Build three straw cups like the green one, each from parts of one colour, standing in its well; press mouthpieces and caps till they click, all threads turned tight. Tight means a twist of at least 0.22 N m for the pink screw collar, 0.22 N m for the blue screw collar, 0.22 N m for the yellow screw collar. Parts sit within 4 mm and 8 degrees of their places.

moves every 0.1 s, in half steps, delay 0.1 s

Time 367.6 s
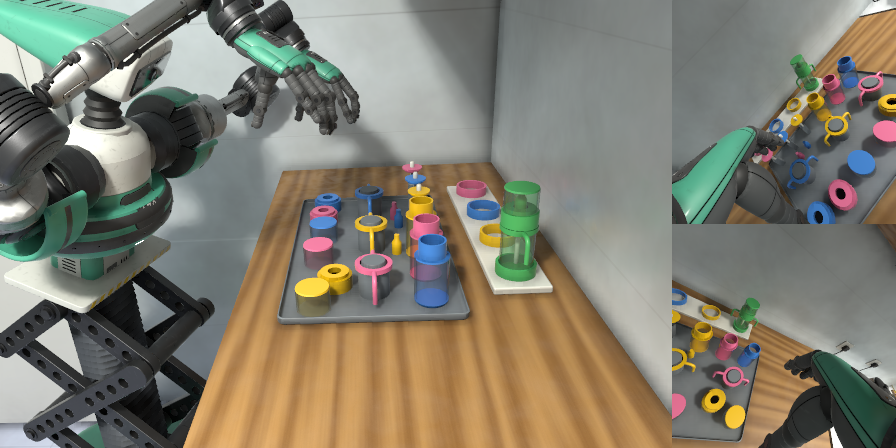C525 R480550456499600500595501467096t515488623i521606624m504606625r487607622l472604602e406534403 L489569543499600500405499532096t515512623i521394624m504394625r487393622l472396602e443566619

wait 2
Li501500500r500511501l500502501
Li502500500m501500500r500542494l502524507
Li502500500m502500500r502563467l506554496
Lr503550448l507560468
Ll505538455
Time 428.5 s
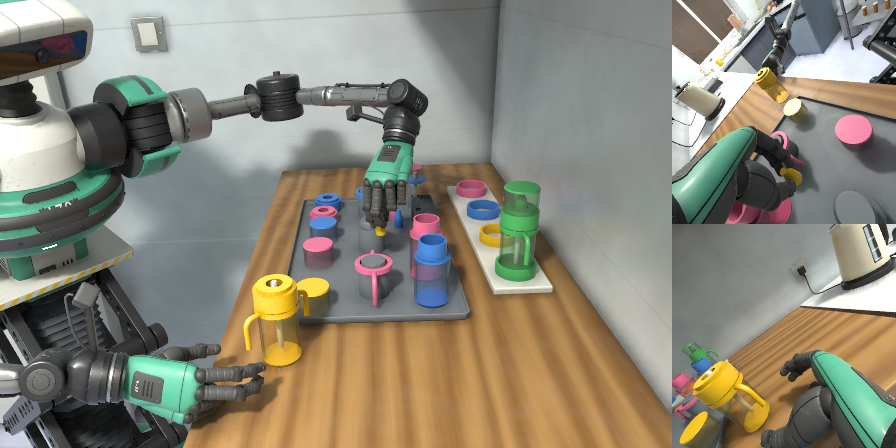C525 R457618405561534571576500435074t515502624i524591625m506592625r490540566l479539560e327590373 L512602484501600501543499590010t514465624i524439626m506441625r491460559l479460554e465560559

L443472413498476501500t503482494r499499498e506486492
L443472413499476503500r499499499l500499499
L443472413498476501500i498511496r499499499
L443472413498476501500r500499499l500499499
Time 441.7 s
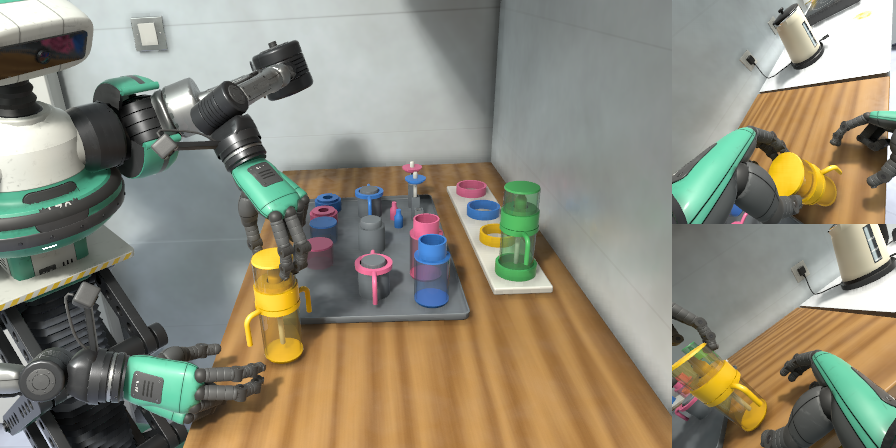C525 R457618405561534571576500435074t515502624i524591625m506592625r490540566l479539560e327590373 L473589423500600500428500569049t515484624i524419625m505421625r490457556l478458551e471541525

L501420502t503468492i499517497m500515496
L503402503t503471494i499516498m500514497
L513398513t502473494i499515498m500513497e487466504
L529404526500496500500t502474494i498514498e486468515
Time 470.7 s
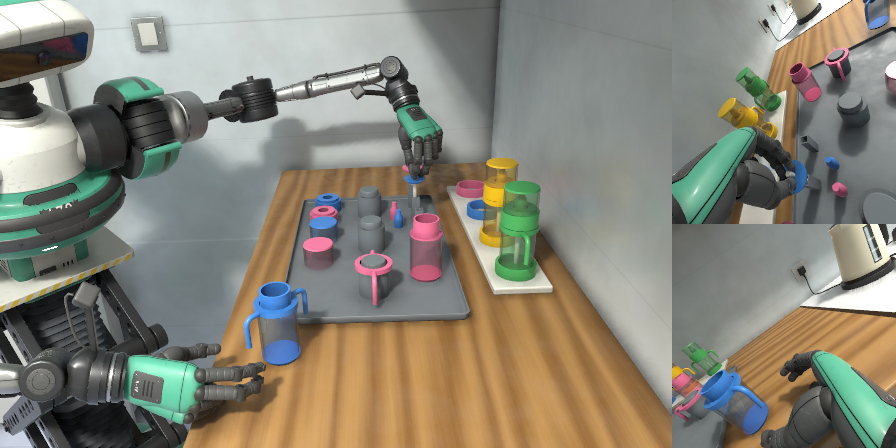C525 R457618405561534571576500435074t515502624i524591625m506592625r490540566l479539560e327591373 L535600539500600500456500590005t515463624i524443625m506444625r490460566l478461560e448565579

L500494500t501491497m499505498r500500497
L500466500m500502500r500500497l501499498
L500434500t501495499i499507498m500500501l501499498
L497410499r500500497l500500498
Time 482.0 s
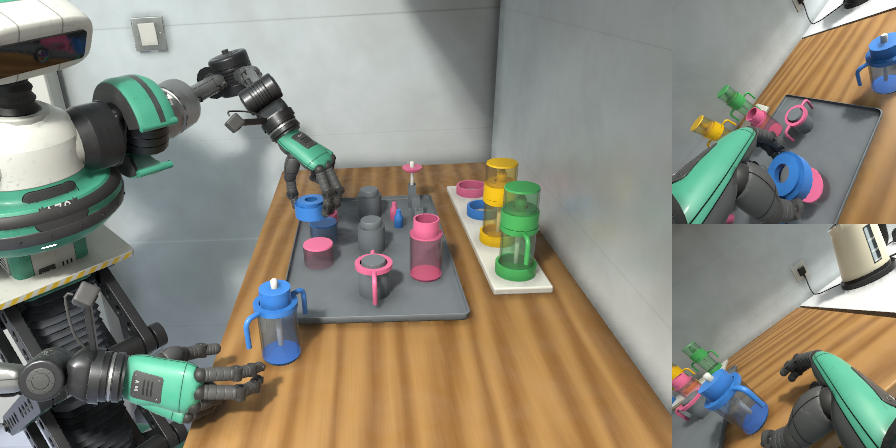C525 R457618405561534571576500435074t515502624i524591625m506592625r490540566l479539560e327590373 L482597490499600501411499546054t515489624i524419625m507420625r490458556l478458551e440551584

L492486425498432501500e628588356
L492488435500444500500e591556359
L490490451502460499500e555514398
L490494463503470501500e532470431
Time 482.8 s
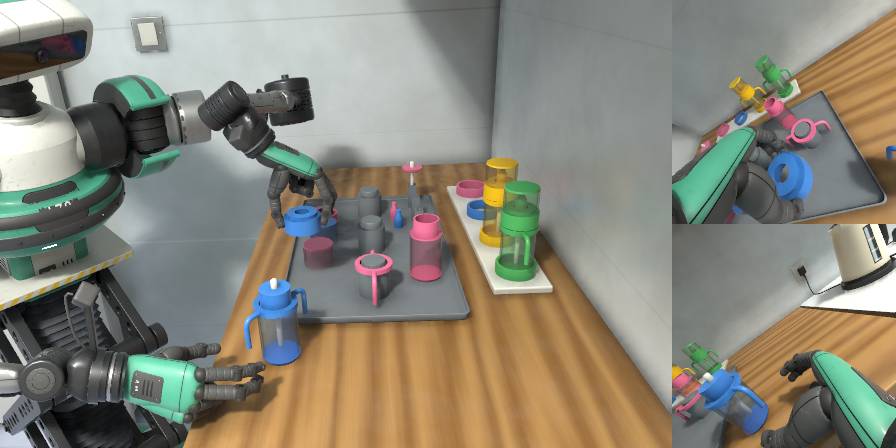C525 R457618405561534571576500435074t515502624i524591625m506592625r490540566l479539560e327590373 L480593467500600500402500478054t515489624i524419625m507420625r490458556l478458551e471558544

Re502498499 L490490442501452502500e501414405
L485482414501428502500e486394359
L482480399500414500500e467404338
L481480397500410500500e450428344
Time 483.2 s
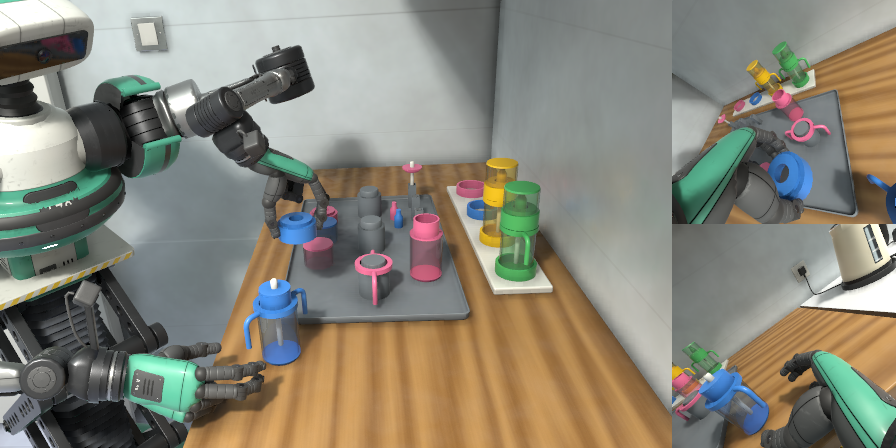C525 R458618405561534571576500435074t515502624i524591625m506592625r490540566l479539560e327590373 L478591455499600500416500445054t515489624i524419625m507420625r490458556l478458551e471540523

L480482399500412500500e432446349
L479484404500414500500e418464356
L480490418498426501500e421484380
L484502438498442501500e435502410
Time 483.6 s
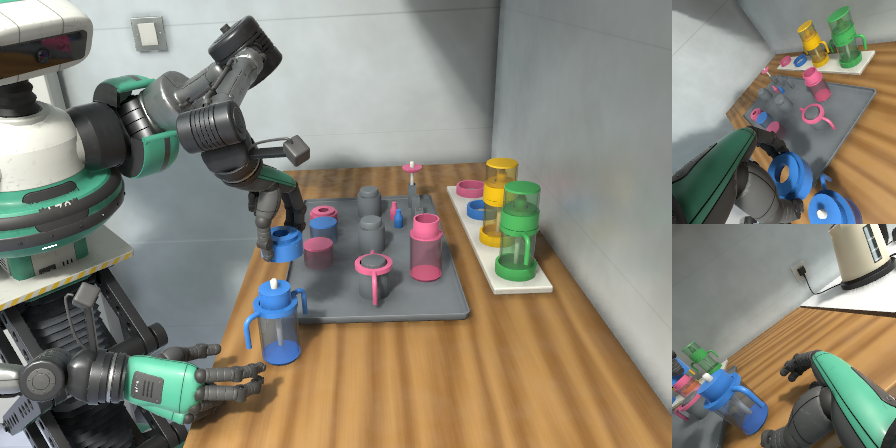C525 R457618405561534571576500435074t515502624i524591625m506592625r490540566l479539560e327590373 L474587433500600501468501405054t515489624i524419625m507420625r490458556l478458551e457528490

L492520463498466501500e463514445
L496534480e487518473
L500530494
Lt502479497m499512498r500499500
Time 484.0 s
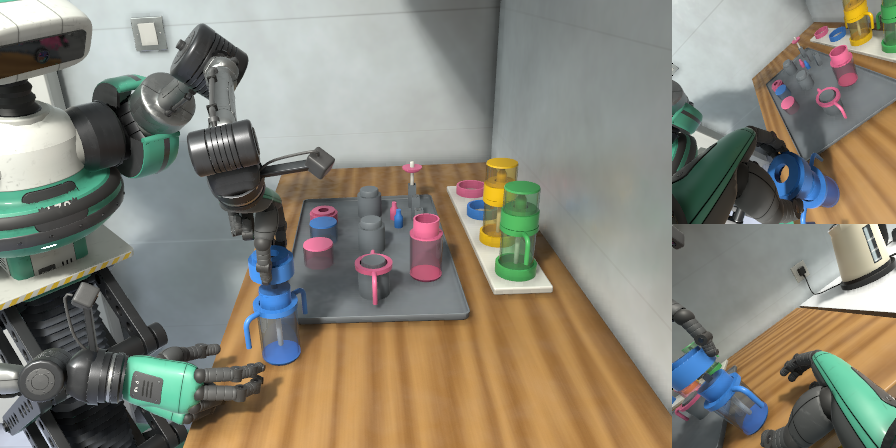C525 R457618405561534571576500435074t515502624i524591625m506592625r490540566l479539560e327590373 L472590424500600501496501400054t515489624i524419625m507420625r490458556l478458551e448530476

hold
L498498501
hold
hold
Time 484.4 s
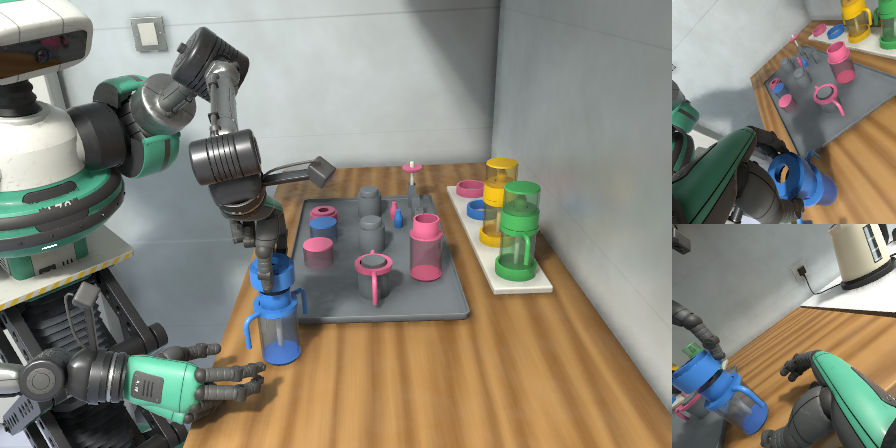C525 R457618405561534571576500435074t515502624i524591625m506592625r490540566l479539560e327590373 L472592423500600500496500400054t515489624i524419625m506420625r490457556l478458551e448531476

L500506500
L500514500
L501514502
L501512502
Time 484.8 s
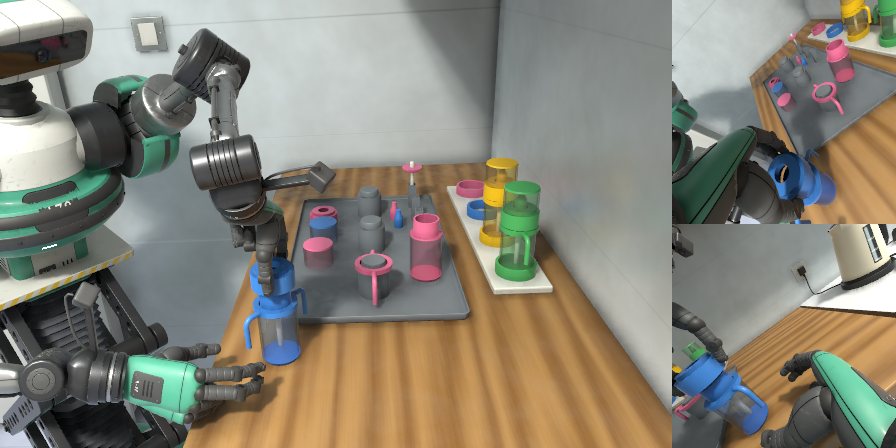C525 R457618405561534571576500435074t515502624i524591625m506592625r490540566l479539560e327590373 L472594423500600500496500400054t515489624i524419625m506420626r490457556l478458551e448531476

L498512501
L498512501
L500508500
Lt500479497
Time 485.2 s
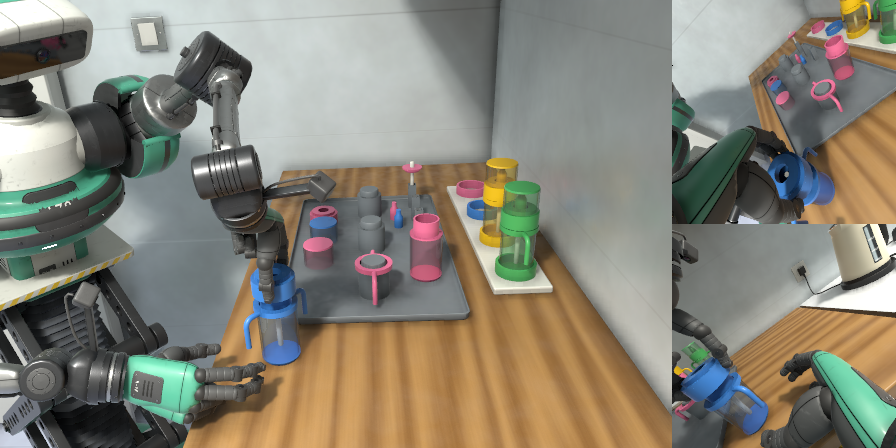C525 R457618405561534571576500435074t515502624i524591625m506592625r490540566l479539560e327590373 L472596423500600500496500400054t515489624i524419625m506420626r490457556l478458551e449532476

hold
hold
R514502517 L498504501t501468494i499516498m500517496
R528504533 L498512501t503458488i498522496m500522493
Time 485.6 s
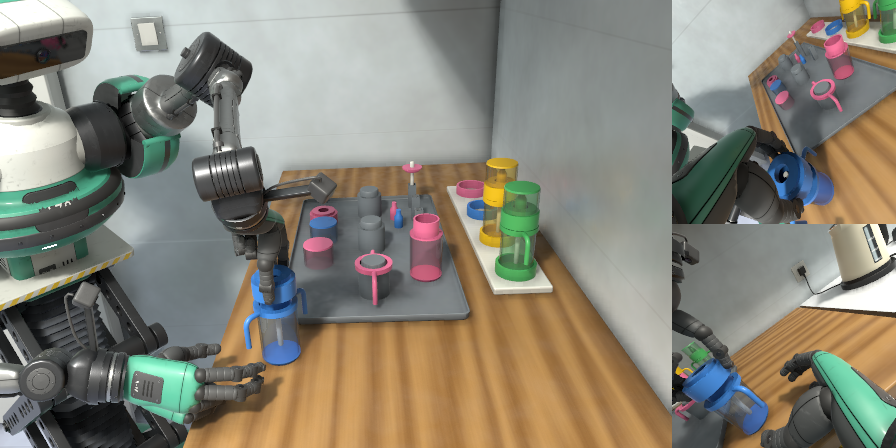C525 R458618405561534571576500435074t515502624i524591625m506592625r490540566l479539560e327590373 L472597423500600500496500400054t515489624i524419625m506420626r490457556l478458551e449533476

R534506541 L500516500t503457488
R534506541 L503514501500504500500t504456487i498522496m500523493
R534508541 L500510500499524498500t504456487
R534508541t500504500i500497500m500497500 L502508499500550500500
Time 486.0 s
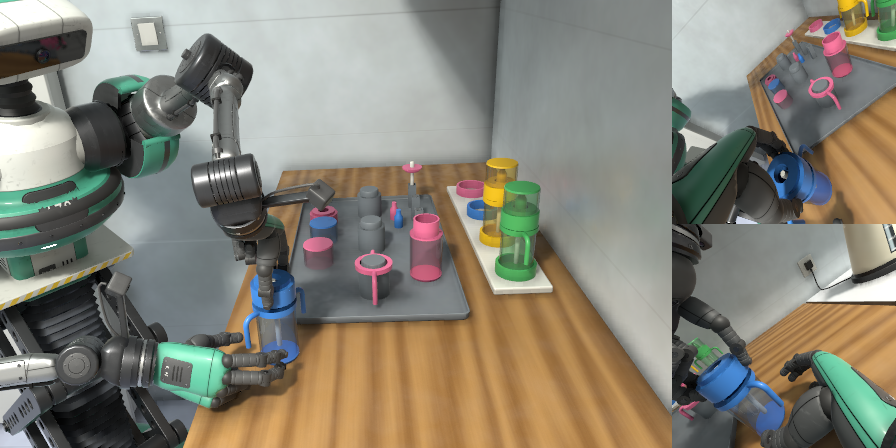C525 R465619414561534572576500435074t515502624i524591625m506592625r490540566l479539560e334597377 L472599423500600500493500400053t514488624i524420625m506420625r490457556l478458551e449533476

R534508540t500506500m500498499 L504510499500576500500
R530506534t501517500i499492500m500492499r500500498l500500498 L504510499500594500500e521474546
R518504522t500504500i500496500m500496500r499500500l500501500 L502508499500602500500e534482560
R508502506t500498500i500492500m500492501r500500501l500500501 L501508497500604500500
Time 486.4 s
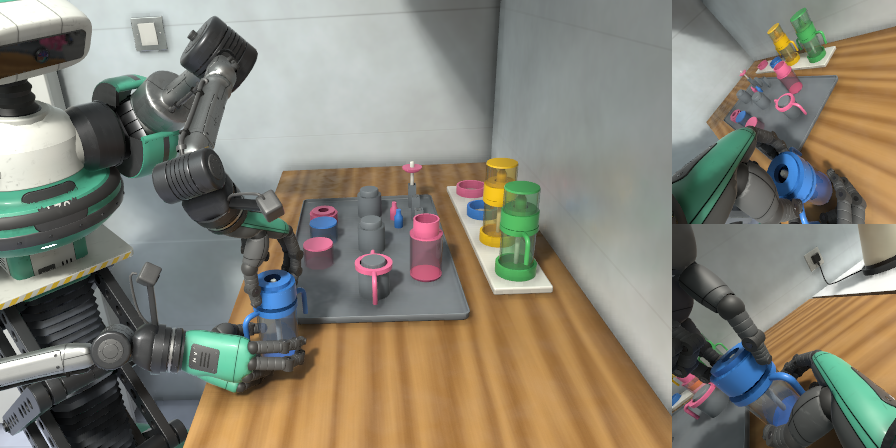C525 R471621422561534572576500435060t515510624i523585625m506586625r490540565l479539559e341604382 L472599423500600500439500421053t514488624i525420625m507420625r490457556l478458551e451528482

Ri500495500m500489501l500500501 L499508496500604500500t504458488m499522494
Ri500495500m500494500 L499508496500604500500
Ri500495500m500495500 L497508499500604500500e528490579
Ri500495500m500500499 L497506499500602500500t505459489i497521496e528496588
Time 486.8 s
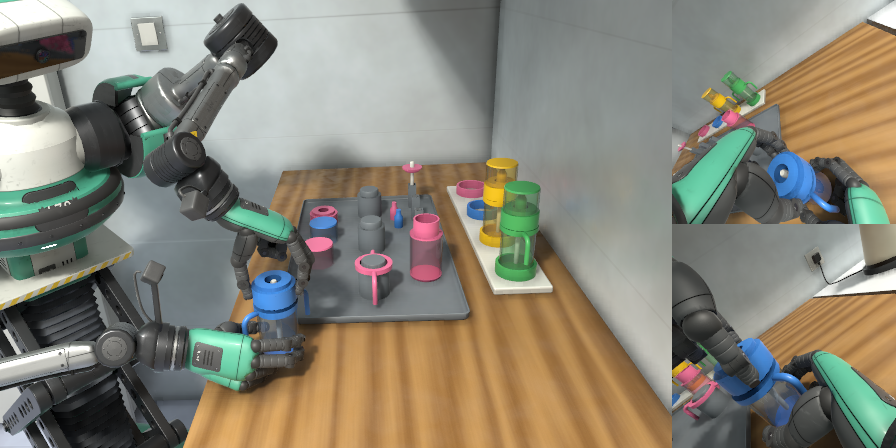C525 R472621422561534571576500435057t515507624i524579625m506578626r490540566l479539560e342605383 L472599423500600500401500484053t514488624i525420625m507420625r490457556l478458551e458524497

Rt500512500m500494499r500500499l500500499 L497506499500602500500
Rt502528496i499489498m500487496r500500497l500500498 L497506499500604500500e530520593
Rt503541491i498482496m500480494l501500497 L498506501498604501500
Rt503542489i498481495m499479493r500500497 L496506501498602501500e532554584
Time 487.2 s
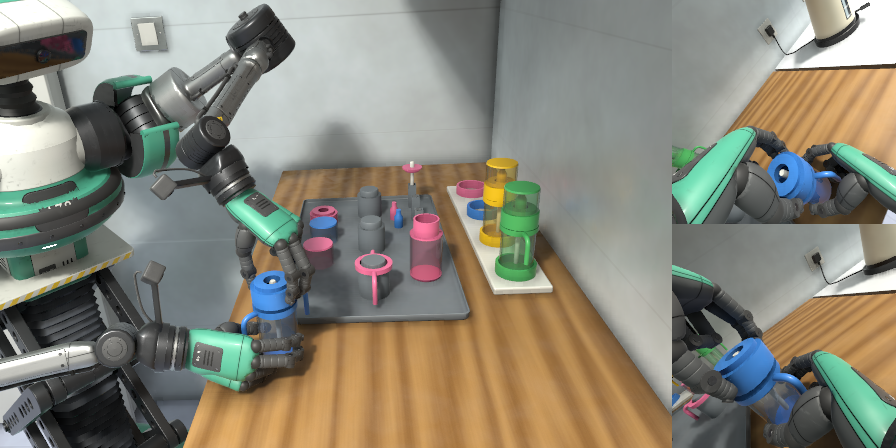C525 R472621422561534571576500435051t515511624i524576625m506577625r491540564l479539558e342605383 L472599423500600501417500556053t515488624i524420625m506420625r490457556l478458551e464525515

Rt503544487i498478494m499476492r500500497l501500497 L499506503500596500500t504458488
L499506503500590500500
Ri498479495r500500497l500500498 L498506501498586501500
Rt504544487r499500497l500500498 L498506501498586501500
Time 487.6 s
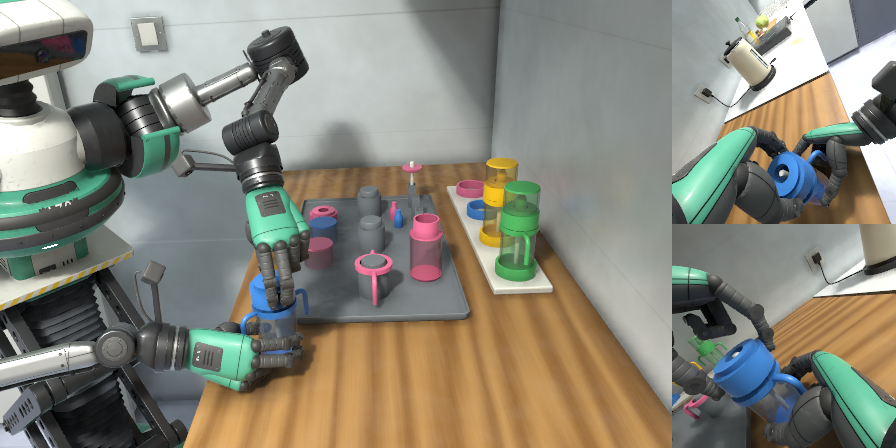C525 R472621422561534571576500435050t515511624i524575625m506576625r491540561l480539555e342605383 L471600423500600501472499596053t515488624i524420625m506420625r490457556l478458551e469536529

Rt503542488i498481495m499478493l500500498 L501506502500586500500
Rt503538490i498483496m499480494r500501498l500501498 L501506502500590500500
Rt502533493i498485497m500483495r500501498 L499506503500594500500
Rt502530494i499487497m500484496l500501499 L499506503500598500500
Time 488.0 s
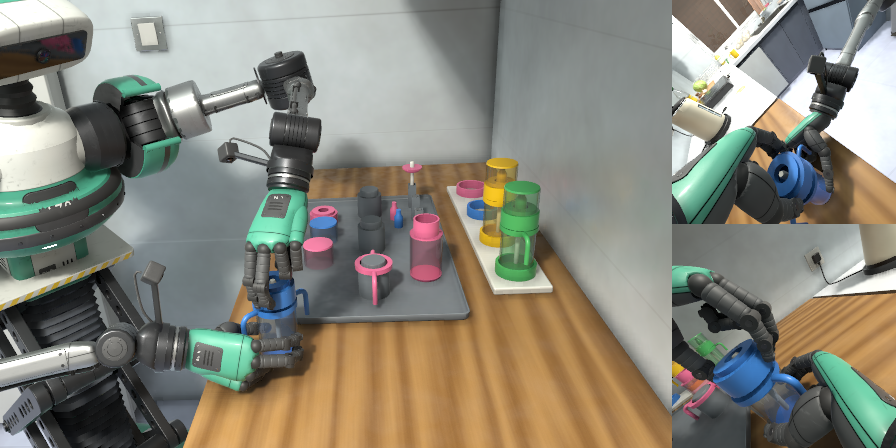C525 R472621422561534571576500435050t515510624i524575625m506576625r490540558l479540552e342605383 L471600423501600501535499594053t515488624i524420625m506420625r490457556l478458551e472546528

Rt502529495i499487498r500501499l500501499 L499506503501600502500e503530425
Rm499485496 L499506503501602502500
Rt502531494m499484496r500502499l500501499 L499508503501604502500e487516401
Rt502535493i498485497m499483496 L499508503500604500500e479510395
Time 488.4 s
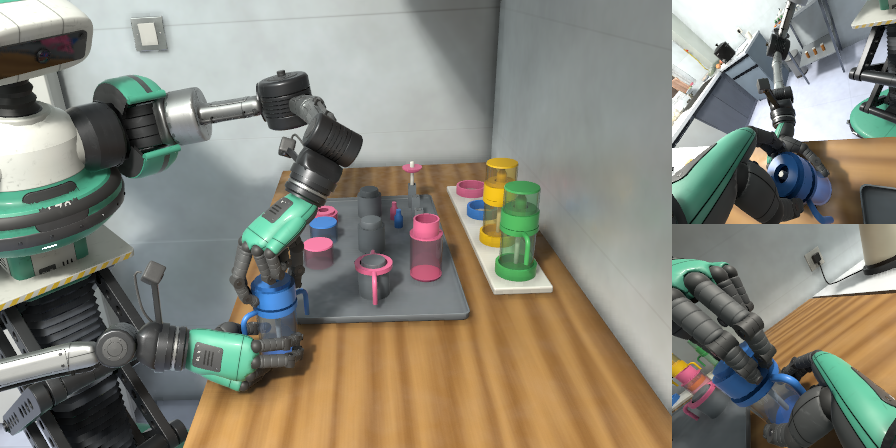C525 R472621422561534571576500435050t515510624i524574625m506576625r490541557l478541551e342605383 L471600423501600500589500546053t514488624i524420625m506420625r490457556l478458551e473553513

Rt503539491i498483496m500481495 L499508503502602499500e469506399
Rt503542489i498481495m500479493r499501500 L499508504502588499500e470506413
Ri498482495 L499508504503568501500e473504435
Rt503541490m499480494 L499508504503538501500
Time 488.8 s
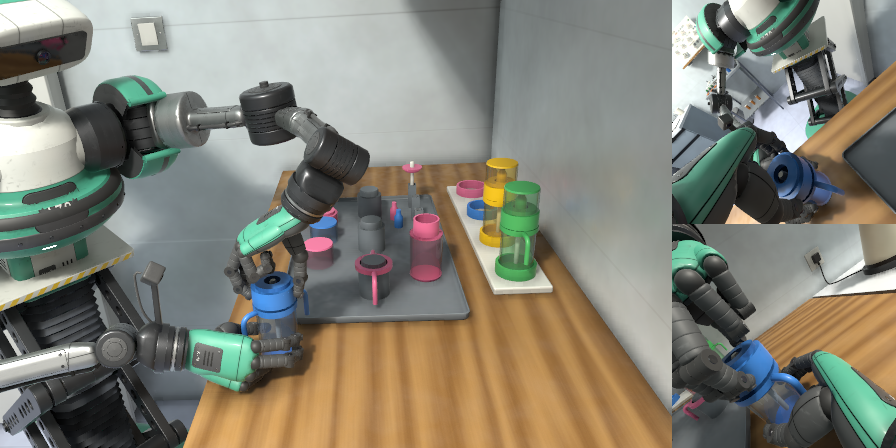C525 R472621422561534571576500435050t515510624i524574625m507575625r490543556l478542551e342605383 L471600423500600499598499480053t514489624i524420625m506420625r490457556l478458551e468554493

Rt503540490i498483496m499481494
Rt503539491i498484496
Rt502537492i498485497m499482495
Rt502535493i499486497m499483495
Rm499484495 L501504502
Rt502534493 L501500502t504468493i498515497m500516496
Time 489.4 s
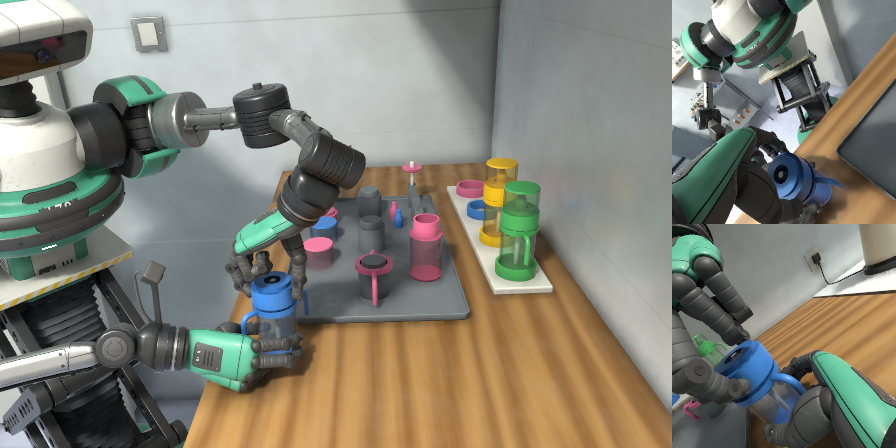C525 R472621422561534571576500435050t515510624i524574625m506575625r490543556l478542551e342605383 L471600423500600499595500470053t514489624i524421625m506421625r490457556l478458551e465554489

Lt501489499i499505499m500506499
Lt500501500i500499500m500499500
Lt500501500
Lt500501500i500498500m500498500
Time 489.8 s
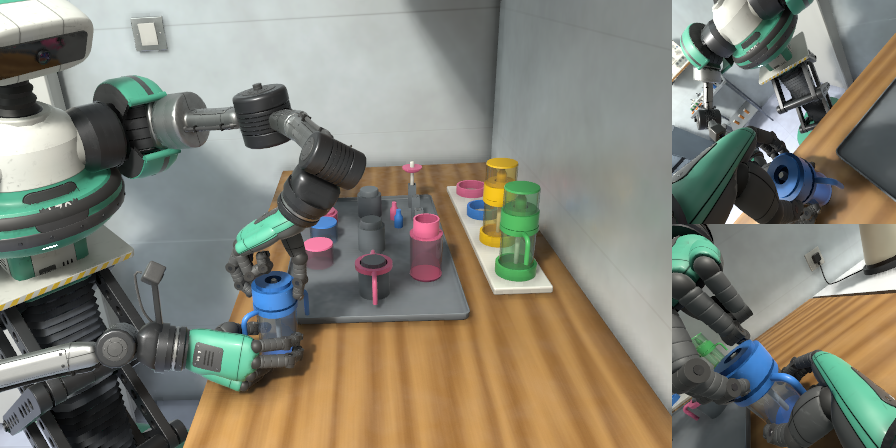C525 R472621422561534571576500435050t515510624i524574625m506575625r490543556l478542551e342605383 L471599423500600500595500470056t514491624i524420625m506420625r490457556l478458551e465554489

Rt502535492m500483495 Lt501501500i500498500m500498500
Lt501505500i500494500m500494500r500501501l500501501
Lt501503500m500494500r500503503
Rt502537492i498485497 Lt501500500i500498500m500497500r500502506l501502505
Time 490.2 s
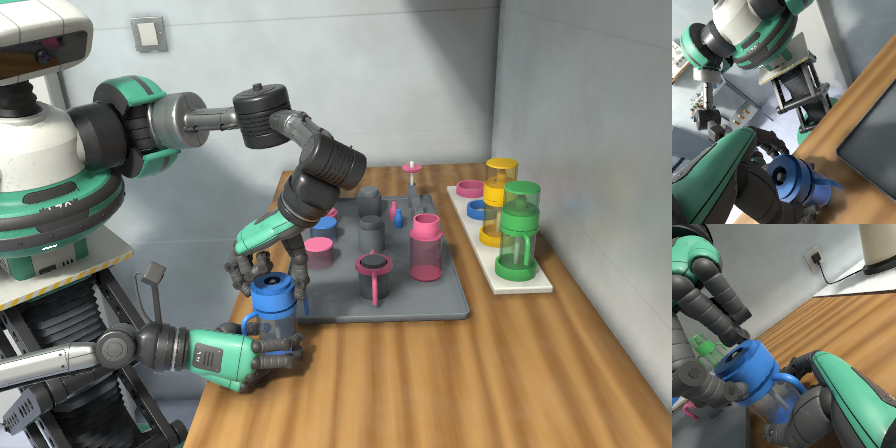C525 R472621422561534571576500435050t515510624i524574625m506575625r490543556l478542551e342605383 L471600424500600500595500470062t514494624i524417625m506417625r490458556l478458551e465554489

Lt501498500l500501503
L498498501500498500500t501500500i500497500m500498500r500500503l501501505
Rt502535493 L500498500500476500500i500497500r500500502l500501504
L501498497500450500500r500500502l501501504
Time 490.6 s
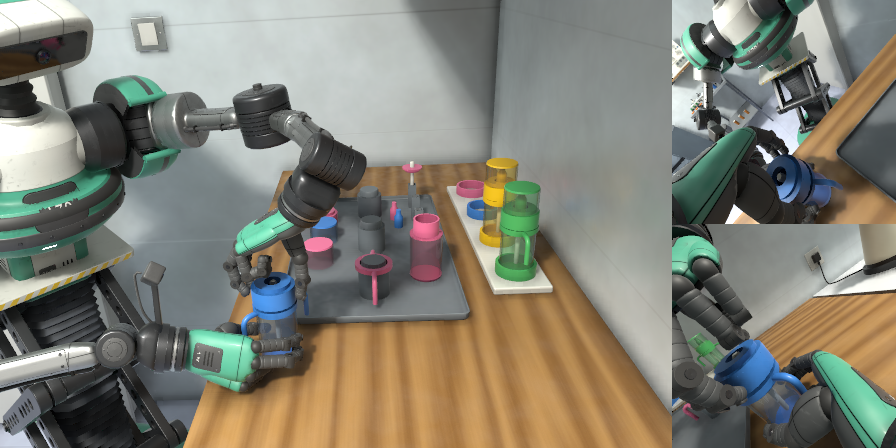C525 R472621422561534571576500435050t515510624i524574625m506576625r490543556l478542551e342605383 L471600424500600500595500470066t515494624i524414625m506413625r490460562l478460556e465554489

L502498499500424500500r500500502e529498570
L502498499500408500500r500500502
L501496502498400501500r500500502e528490605
L501496502498398501500
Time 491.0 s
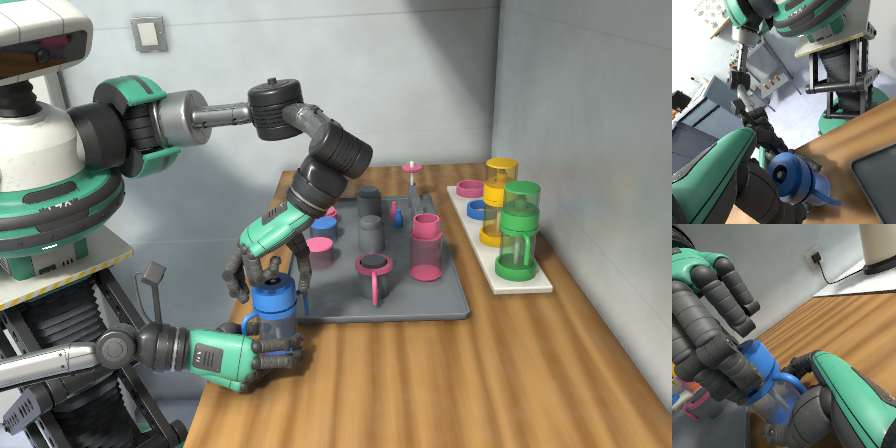C525 R472621422561534571576500435050t515510624i524574625m506576625r490543556l478542551e342605383 L472600423501600501598499521069t515495624i524411625m506411625r490460565l479461559e471554502

L500496500498398501500
L500498500498398501500e501478588
L498498501498400501500
Re500500500 L498498501498402501500e489458556
